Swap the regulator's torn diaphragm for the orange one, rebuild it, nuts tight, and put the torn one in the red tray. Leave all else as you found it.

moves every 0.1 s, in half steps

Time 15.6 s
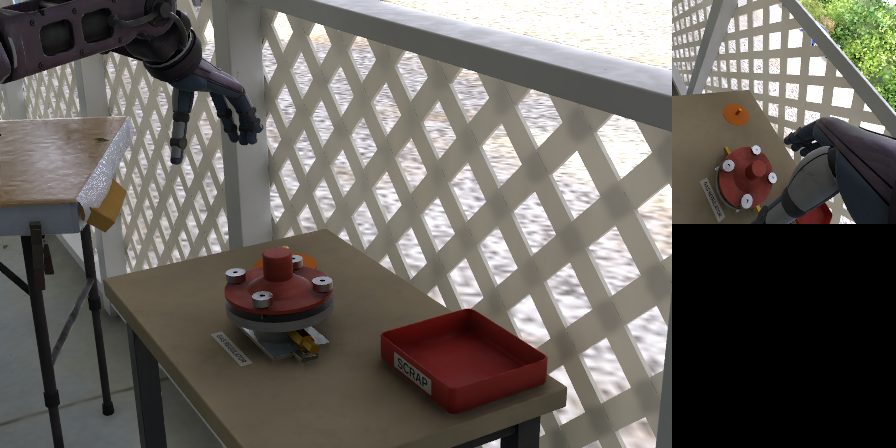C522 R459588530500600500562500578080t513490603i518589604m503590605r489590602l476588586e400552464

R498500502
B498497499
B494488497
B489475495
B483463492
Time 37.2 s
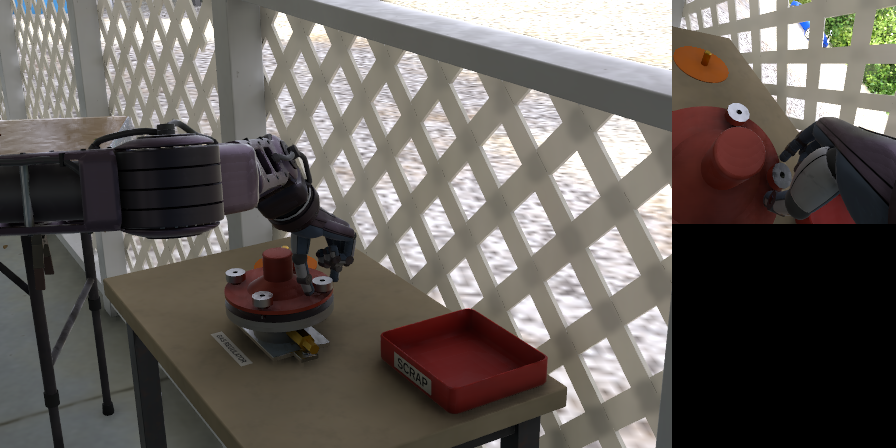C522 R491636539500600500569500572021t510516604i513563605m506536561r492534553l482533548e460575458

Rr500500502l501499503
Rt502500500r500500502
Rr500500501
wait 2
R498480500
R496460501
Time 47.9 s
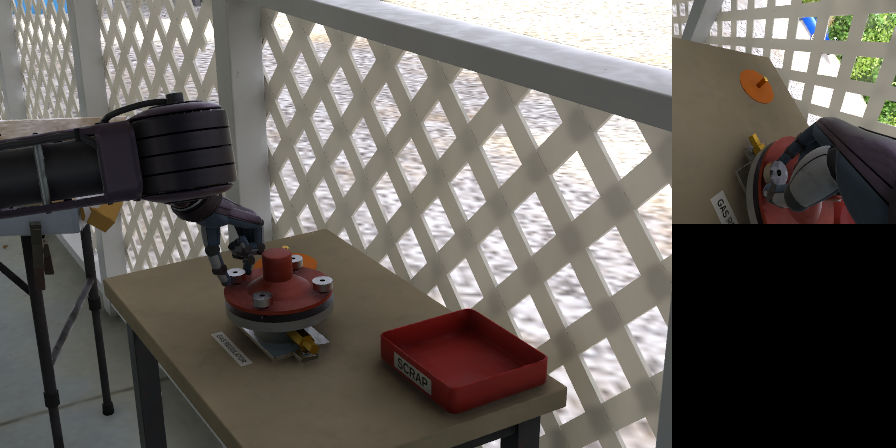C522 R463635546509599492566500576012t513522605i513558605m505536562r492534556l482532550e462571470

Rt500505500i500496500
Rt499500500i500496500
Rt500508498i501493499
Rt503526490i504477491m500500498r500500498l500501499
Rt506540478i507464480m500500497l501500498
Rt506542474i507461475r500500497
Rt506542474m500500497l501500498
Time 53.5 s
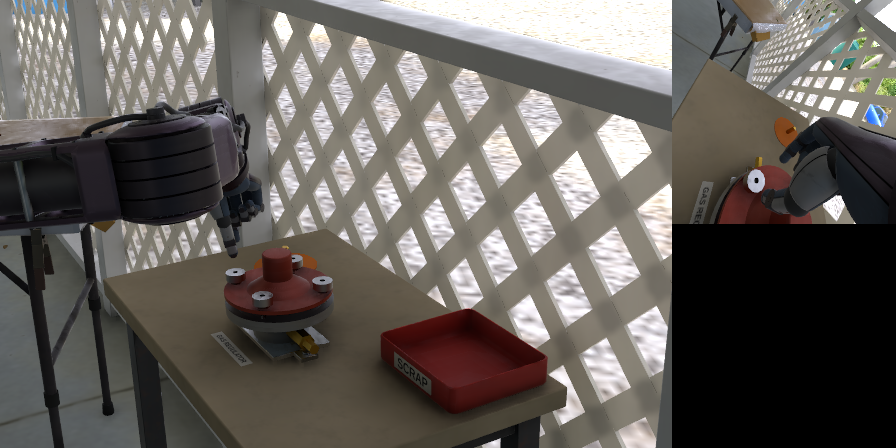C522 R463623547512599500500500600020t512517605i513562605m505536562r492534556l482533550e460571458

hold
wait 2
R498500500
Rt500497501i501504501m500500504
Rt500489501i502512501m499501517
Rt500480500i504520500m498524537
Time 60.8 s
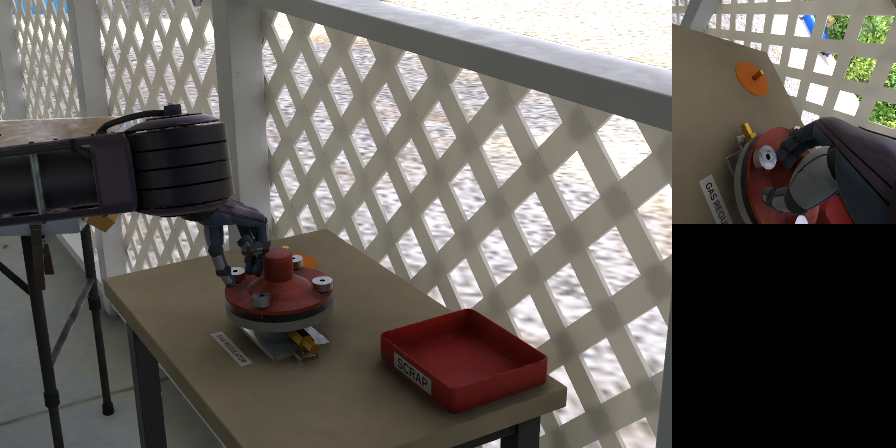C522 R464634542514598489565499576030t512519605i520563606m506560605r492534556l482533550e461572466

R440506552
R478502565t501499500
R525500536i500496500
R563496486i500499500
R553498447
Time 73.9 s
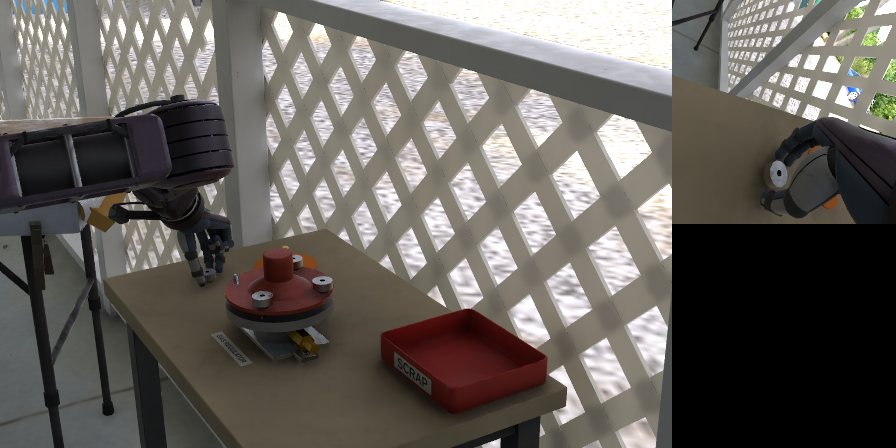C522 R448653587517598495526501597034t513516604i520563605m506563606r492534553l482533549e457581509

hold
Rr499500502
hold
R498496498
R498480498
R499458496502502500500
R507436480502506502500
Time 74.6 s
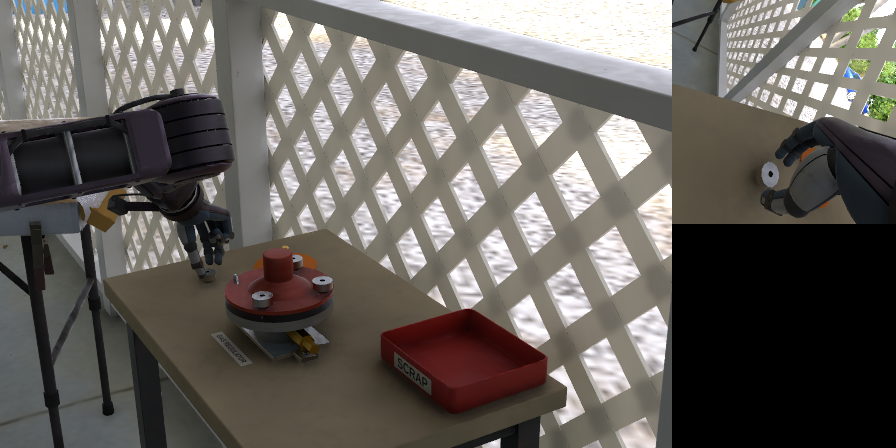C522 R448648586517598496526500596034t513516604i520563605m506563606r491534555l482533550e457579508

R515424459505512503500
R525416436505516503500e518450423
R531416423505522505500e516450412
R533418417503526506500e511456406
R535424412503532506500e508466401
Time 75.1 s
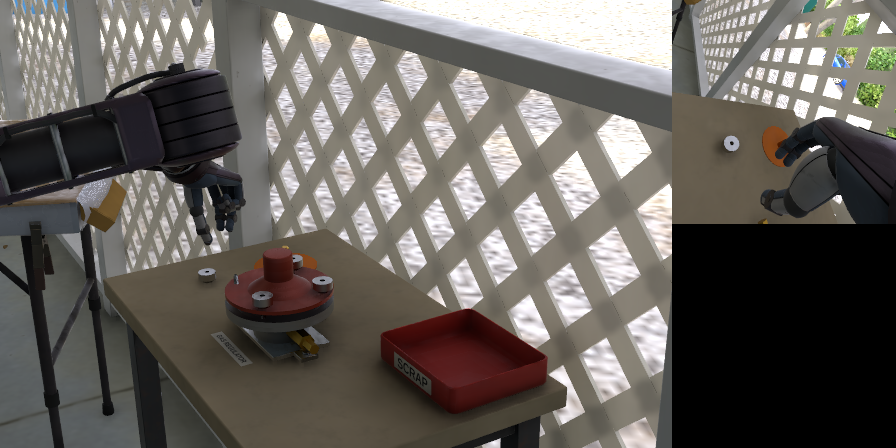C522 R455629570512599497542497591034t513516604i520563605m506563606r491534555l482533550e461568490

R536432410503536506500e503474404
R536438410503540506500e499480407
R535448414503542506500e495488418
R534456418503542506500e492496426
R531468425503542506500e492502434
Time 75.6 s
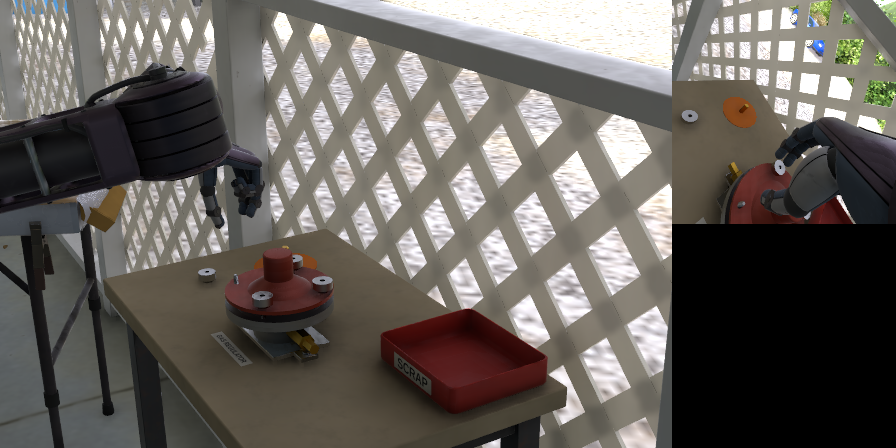C522 R464616549507600498569497572034t513516604i520563605m506563606r491534555l482533550e460564469

R529478427501542504500e489496443
R528490430501544504500e488492447
R526500434502544502500e490500455
R524516441502544502500e493508465
R521532449500542502500e496506478
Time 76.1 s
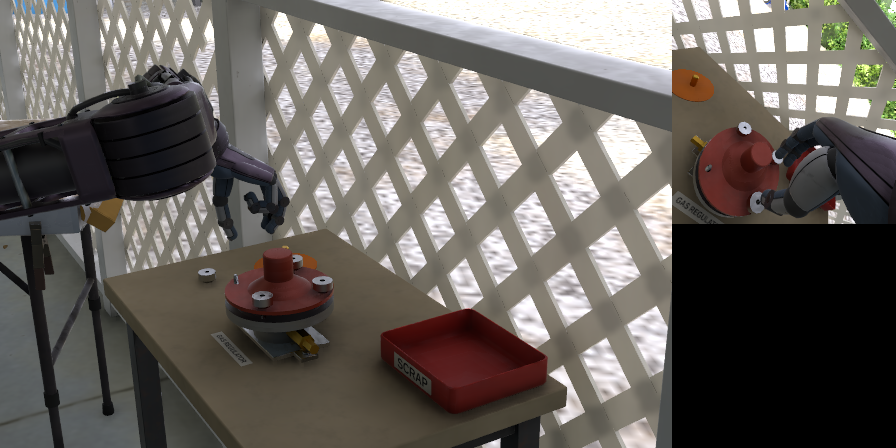C522 R470616533503600499590498543034t513516604i520563605m506563606r491534555l482533550e458565457

R515546463501542504500e499502496
R512554475503542504500e504504509
R506560487502538502500e508506523
R503562493502530502500e509508527
R500558498500518500500e509510525
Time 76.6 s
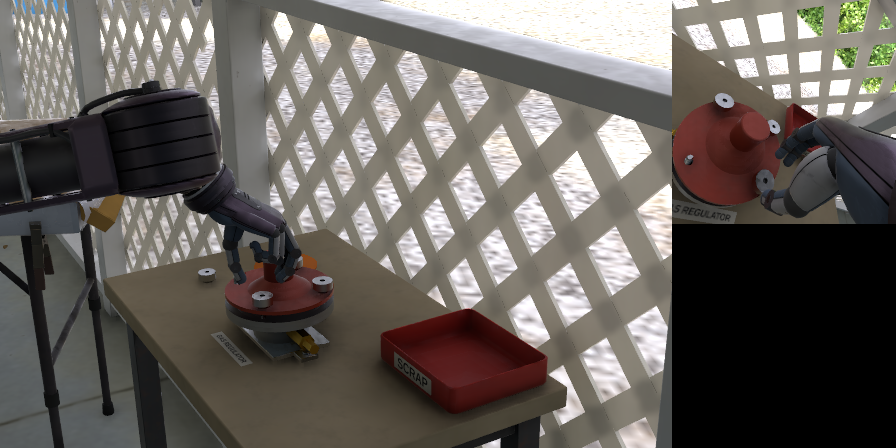C522 R473630528500600500599500514034t513516604i520563605m506563606r491534555l482533550e459566460

R498548500500508500500
R496528501
hold
hold
hold
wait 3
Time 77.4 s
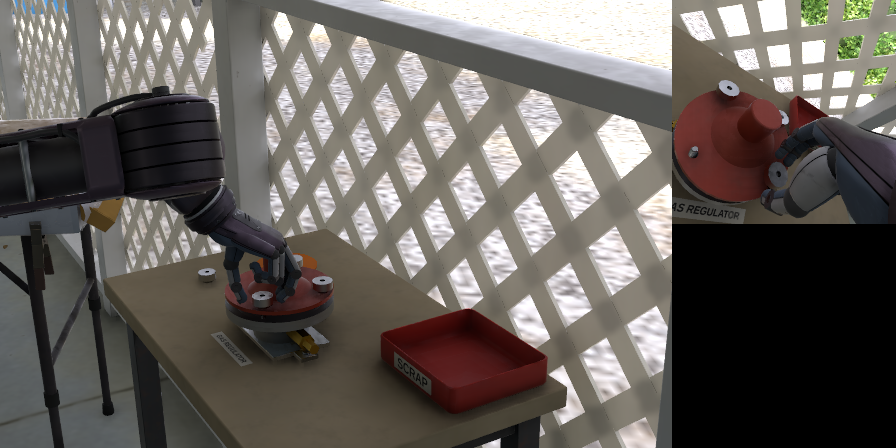C522 R473635528501600500599499513034t513516604i520563605m506563606r491534555l482533550e460568462

hold
R498498502
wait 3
R500500490m500499500
R498502480t500505499i500498500m500497499l500500499
R488502470t500502500m500498500l501500500
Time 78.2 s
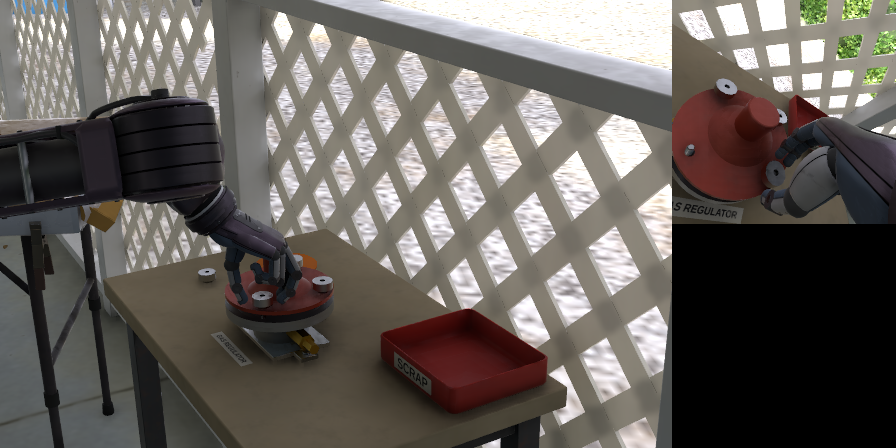C522 R473635527501600500599499513033t513516604i520563605m506562605r491534555l482533550e460568460

R475500476t500504500m500498500e494498481
R473498519t500499500i500501500m499500500e503482530
R483498564t500504499i500496499m500498499e509472582
R513500571t500499500i500493499m499500500
R538498540i500492499m501496499
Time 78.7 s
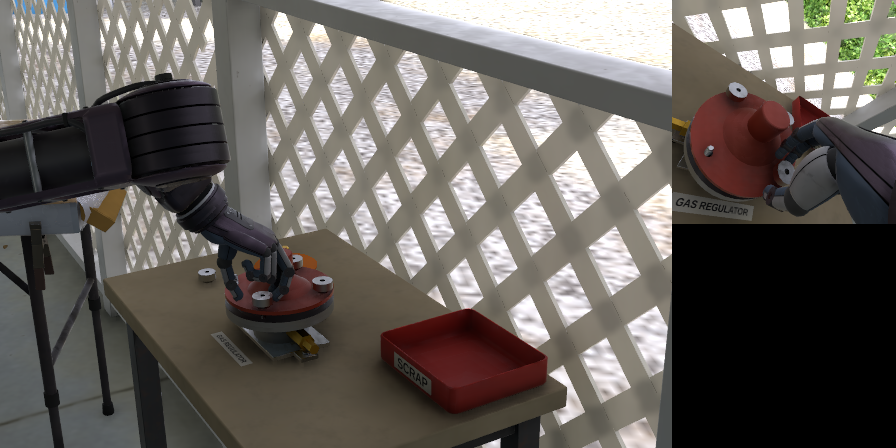C522 R471635532501600499599499512029t513520604i520560605m505564606r491534555l482533550e460565468

R542498476i500499501
R528502432
R486502433i501503501
R457502463t495505500i500501500
R452498527t497504500e506482544
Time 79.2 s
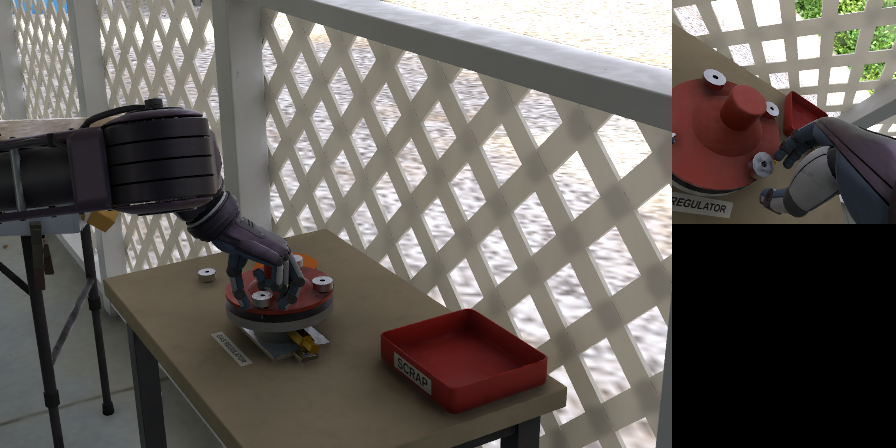C522 R473635523501600500599499512030t514517605i520560606m505560605r491534555l482533550e459569457

R471498573
R510498575
R538500542i501493499m501497500
R542498476i501499500
R528502430i502505501
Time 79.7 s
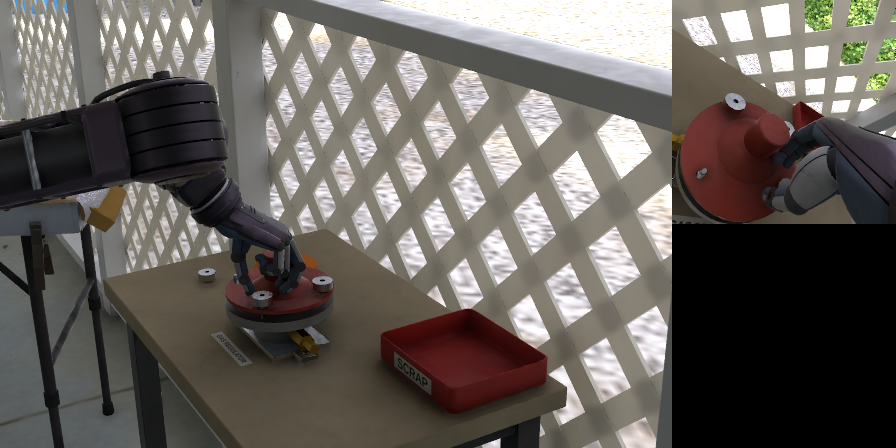C522 R475634532501600499599499512028t513518605i520557605m505560605r491534555l482533550e460566466

R486500434e487514427
R457500463t495505499i500501500
R452498529t497504499
R471500573t499501500
R510500575
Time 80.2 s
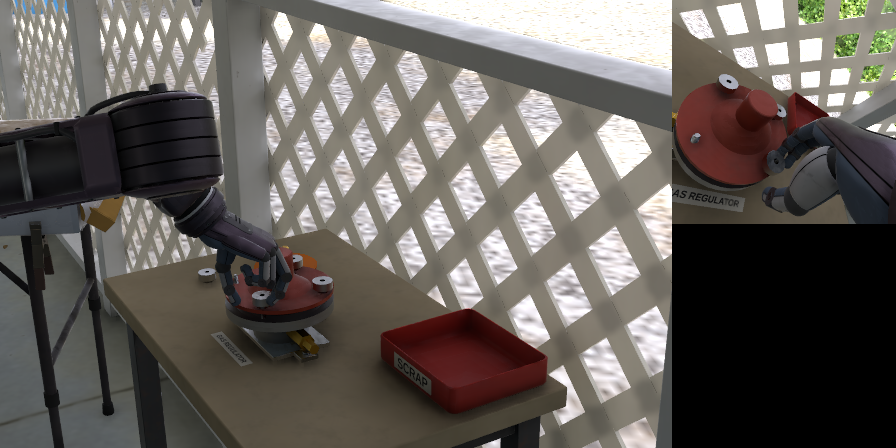C522 R470634528501600500599499512033t512519604i520566606m505564606r491534555l482533550e460566464

R538500540i500493499
R544498475i500499500m500496499
R528502430i501505502e488522413
R487500431e486516425
R457500463t495506499i500501500e494506469
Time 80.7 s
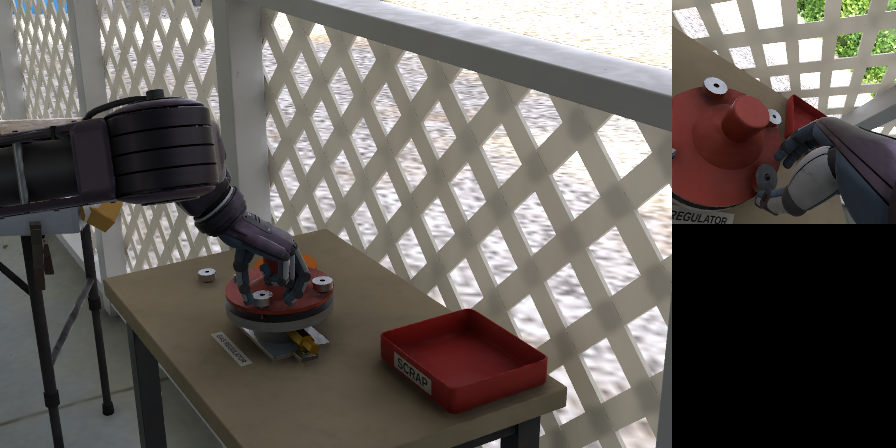C522 R475634524500600500599500512033t514515605i520560606m505560605r491534555l482533550e459568457

R452500529t498504499e508484541
R471500575
R510500575t499500500
R538498540i501493499
R544496474i501499500
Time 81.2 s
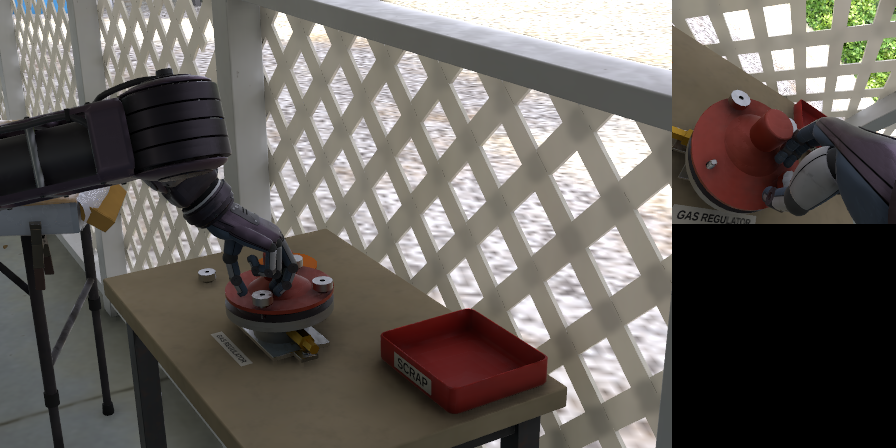C522 R473634533501600499599499512027t512519604i519556604m505561605r491534555l482533550e460565468

R528500430
R486502433i500502501
R457502463t495506499e493504475
R452500527t498504499e506480544
R471498575t499501500
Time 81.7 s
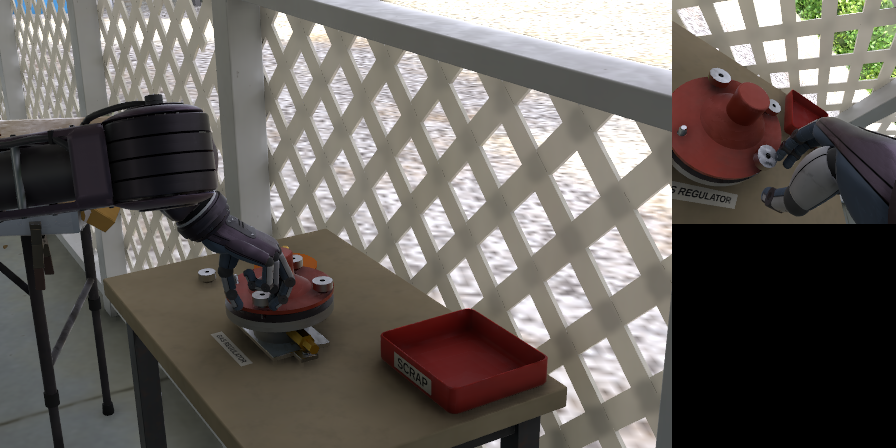C522 R471634524501600500599499512030t513518604i519563606m505560605r491534555l482533550e459567459

R510498575t499500500
R538498542i501493499
R544498474
R528502430i502504501
R486500433i500502500e488516423
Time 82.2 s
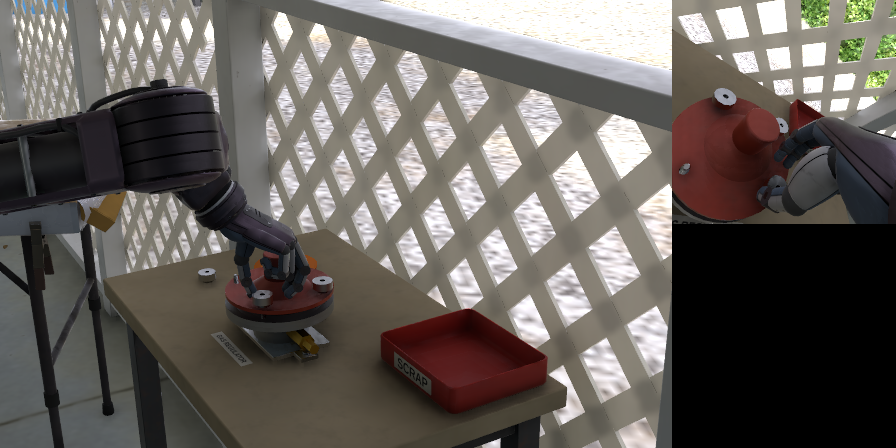C522 R476634528500600500599500513034t519513605i520559605m505560605r491534555l482533550e460567461

R457500463t495505500e493502475
R452500529t498504500
R471500575t499501500
R510500575
R537498548i501493500
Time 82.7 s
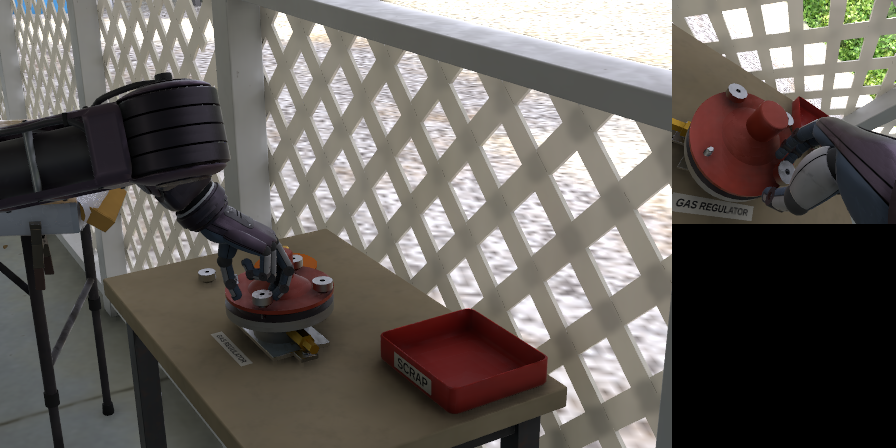C522 R471634532501600499599499512031t512518605i520561605m505564606r491534555l482533550e460565468

R539498513i500498500
R523500502i502505502
Ri501506501
Ri501506501
Ri501506501
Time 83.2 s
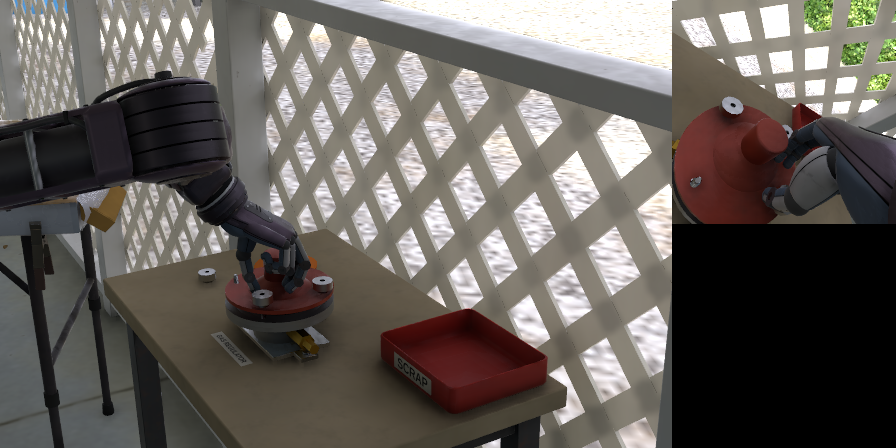C522 R476634534501600500599499512028t512518605i520558605m505560605r491534555l482533550e460565468

R503502481
R508502442i501504501
R494500426i500501500e486520415
R465500441t495503500i500498500e488508447
R452500493t494507499
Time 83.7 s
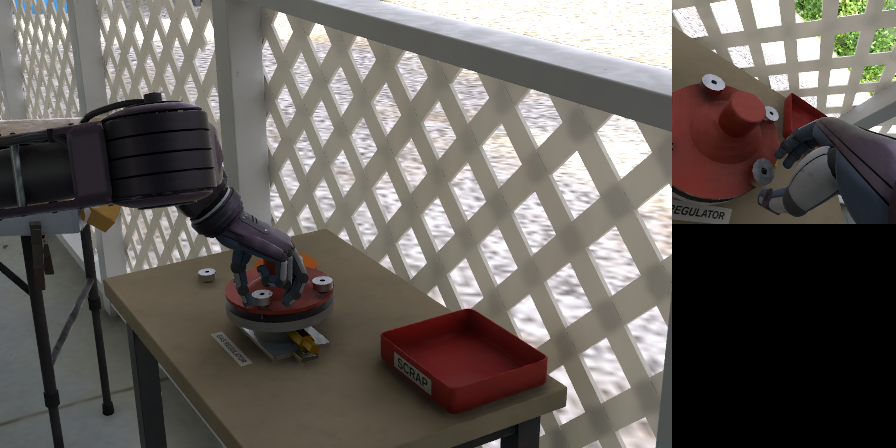C522 R474634523501600500599499512032t514516605i520562606m505560605r491534555l482533550e459568457

R458500557
R490500579t500501500
R528500562i500493499
R544498508t500499500
R539498448i501502500
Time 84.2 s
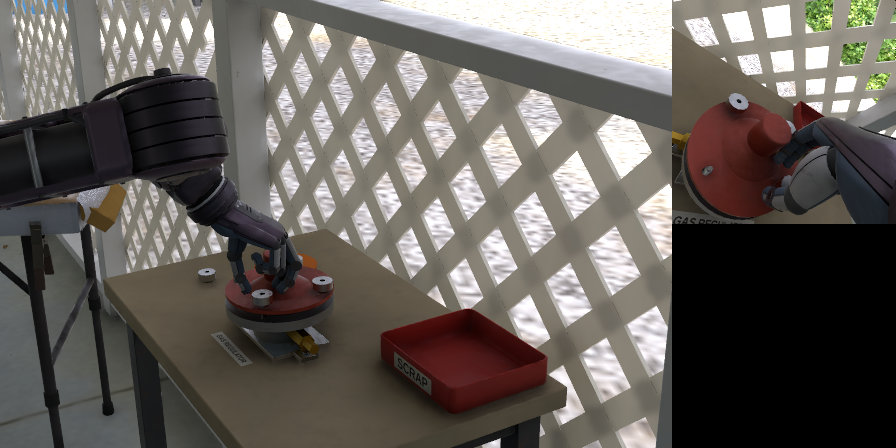C522 R474634533501600499599499512028t513519605i519558605m505561605r491534555l482533550e460565467

R509502425i501503500e486520413
R467500443
R450500495t495507499
R458498557
R492500577t500501500
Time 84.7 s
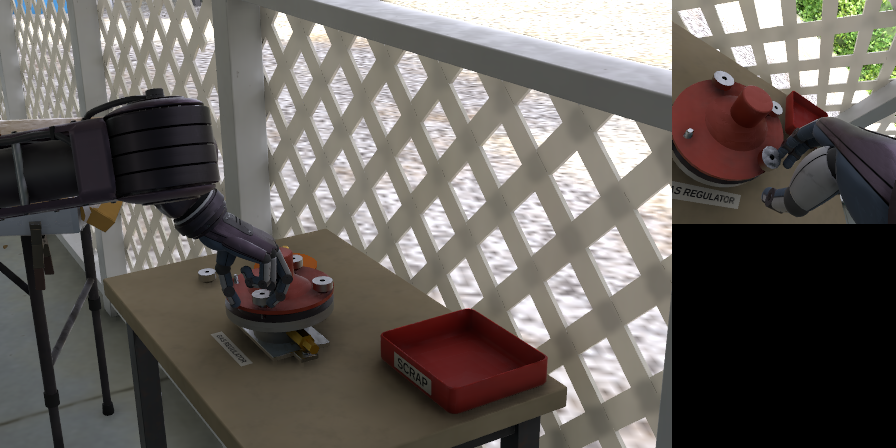C522 R470634526501600500599499512033t513518604i519567606m505560605r491534555l482533550e460566462

R528500562i501492500
R544498508i500496500e499500492
R539498446
R507502426i501503501
R467502441
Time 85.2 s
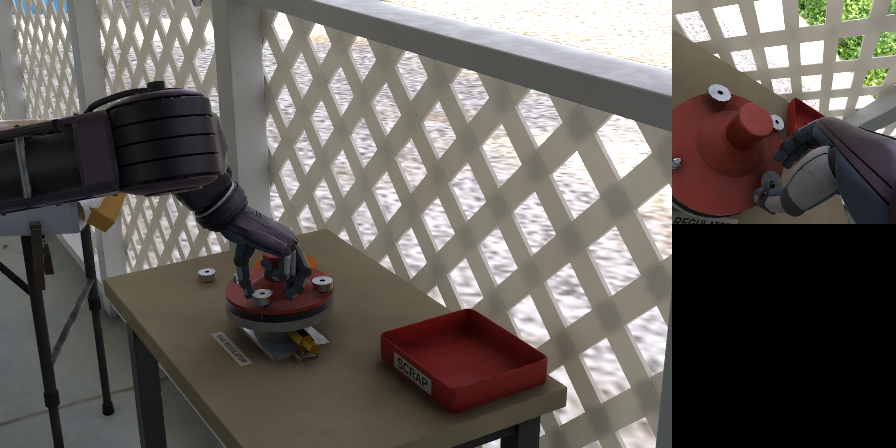C522 R476634526500600500599500513034t518512605i520559605m505560605r491534555l482533550e459567459

R452500495t494507499i500501500
R460498556t498502500e511474571
R490498579
R526500564i501493499
R544498508
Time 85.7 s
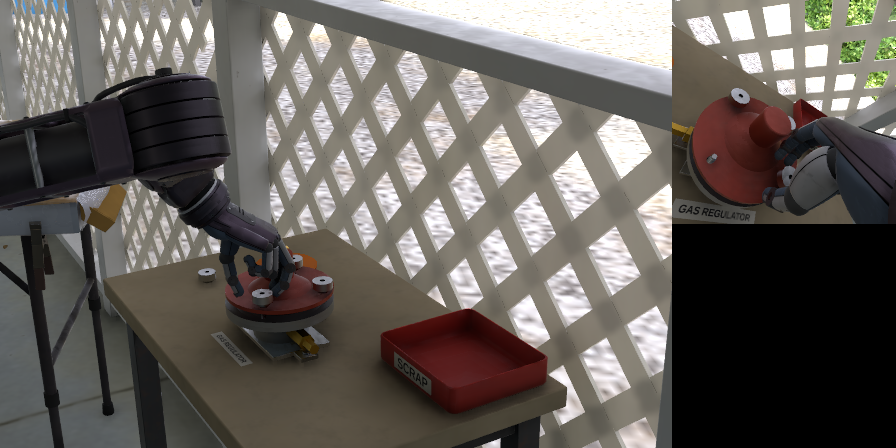C522 R472634533501600499599499512029t512518605i519558605m505562606r491534555l482533550e460564469

R539498446
R509500425i501503501
R467502443e490512445
R450500495t495507499i500501500e499492508
R458498557e511474571
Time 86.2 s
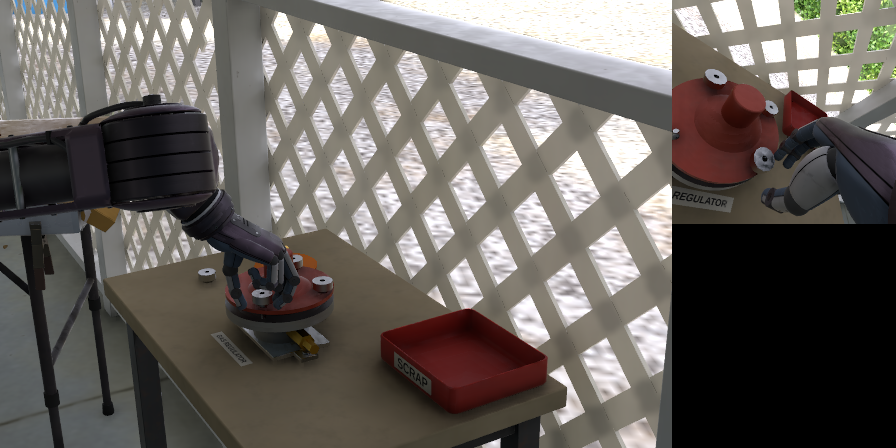C522 R472634523501600500599499512030t512518605i520560605m505560605r491534555l482533550e459567458

R490500577t500501500e512478585
R528500562i500493499e507488550
R544498506e499506486
R539498446e491518428
R507500426i501502501
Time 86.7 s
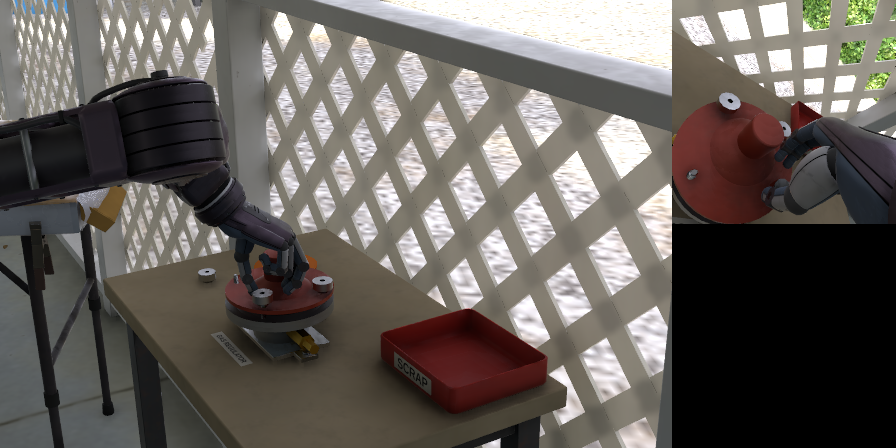C522 R476634530500600500599500513031t518516605i519560605m505560605r491534555l482533550e460565464

R467500443
R452500495t494507499
R458500557t499502499
R490500579
R528500562i500493499
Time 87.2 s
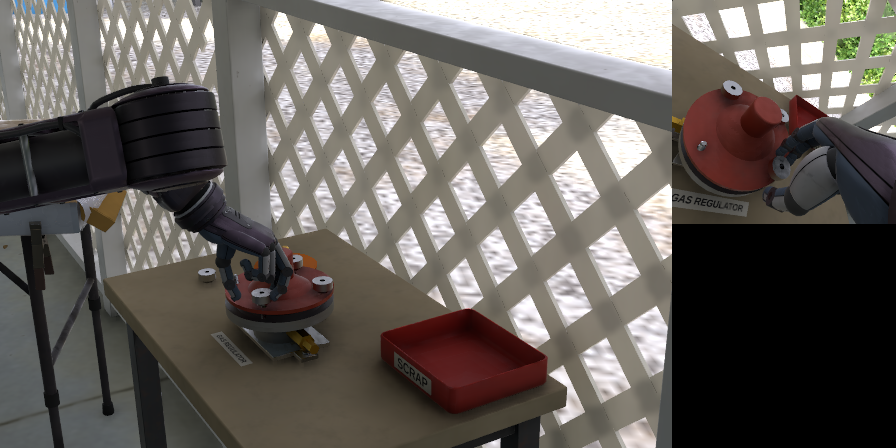C522 R470634531501600500599499512033t512519604i520563606m505566606r491534555l482533550e460565466

R544500506t500499500e499502492
R538498444e490516427
R514500430i501502501e487518419
R486500458
R476500500t498506500
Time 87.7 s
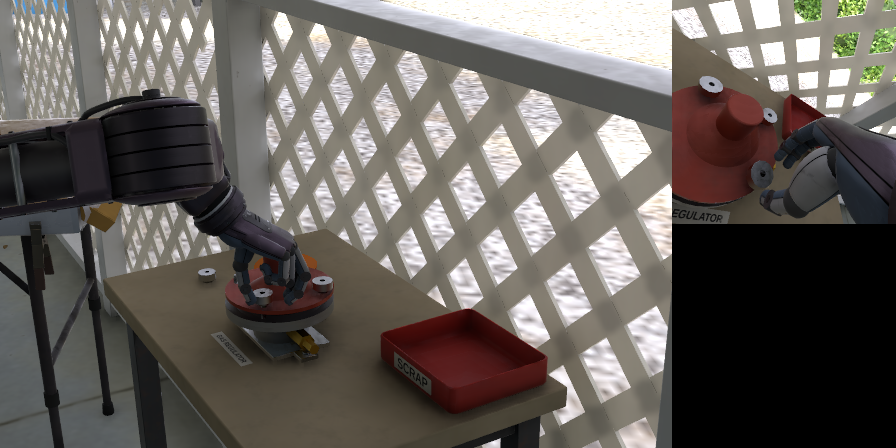C522 R476634524501600500599499512031t513516604i520560606m505560605r491534555l482533550e459567458

R479500528
R489500528t500501500
hold
hold
hold
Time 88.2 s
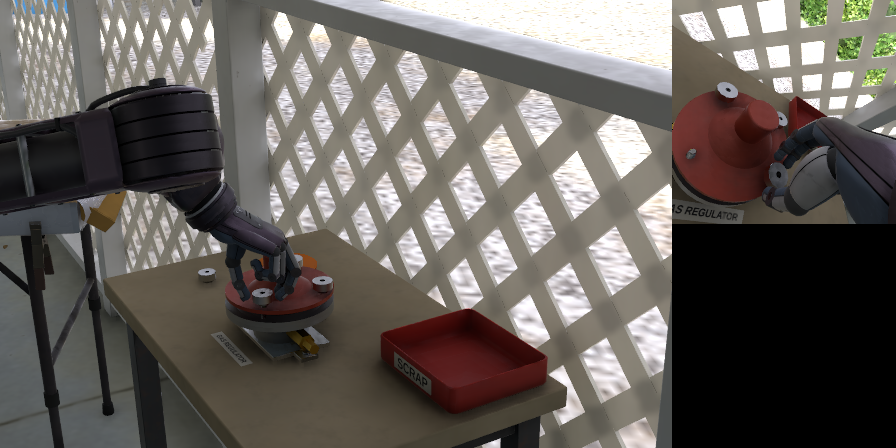C522 R473634528501600500599499513029t513519604i520560606m505560605r491534555l482533550e460566463

hold
R496500503t500505500i500494500m500495500
R496502503
Ri500493500m500495500
Rt500504500i500493500m500495500
